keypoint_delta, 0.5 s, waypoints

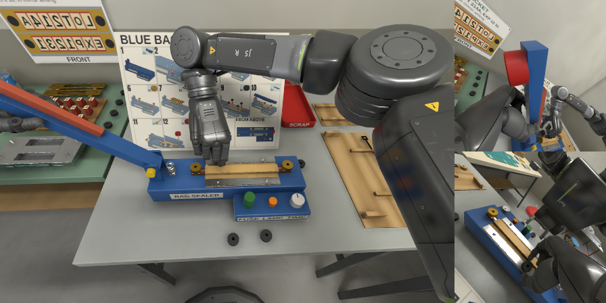R -17 360 288, -1 100 0, 28 0 -96, 18, tips 15 24 124, 16 70 125, 7 44 74, -10 40 66, -22 40 59. L -291 204 246, 98 17 4, 4 0 -100, 16, tips 15 -25 124, 15 -66 126, 6 -45 62, -10 -43 55, -22 -41 51. Base. Head -4 40. Camera 447, 1 77 64, 100 -2 0

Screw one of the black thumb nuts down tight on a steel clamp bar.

R499499499471501468534501535t500501500i500500500m500500500r500500499l500500500 L500499500500501514501501484t502485497i502516496m500500500r500500500l500500500 B500500500
